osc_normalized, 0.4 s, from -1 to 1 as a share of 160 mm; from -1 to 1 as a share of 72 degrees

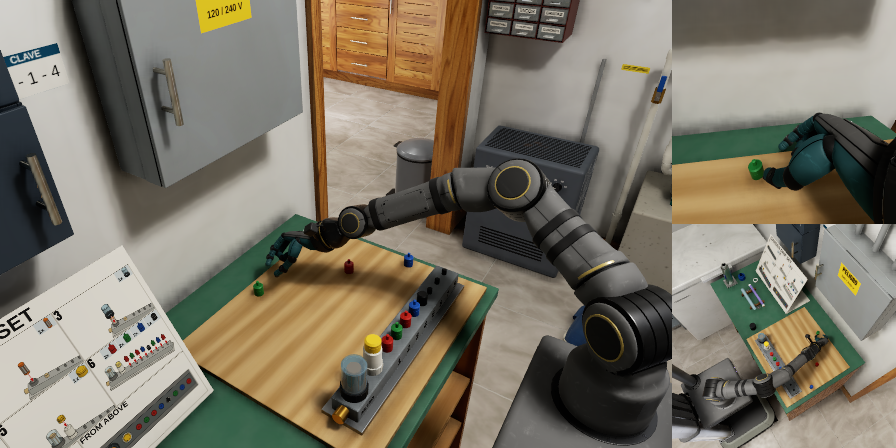R 707 9 887, 30 67 -68, 90 -44 -3, 18, tips 13 18 104, 13 61 106, 5 37 62. Base. Camera 113 639 1579, 47 -68 -57, -83 -55 -2

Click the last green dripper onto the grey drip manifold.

[0.066, 0.157, -0.151, 0.000, 0.000, 0.000, 0.53, 0.000, 0.000, 0.000, 0.000, 0.000, 0.000, 0.000, 0.000, 0.000, 0.000, 0.000, 0.000]
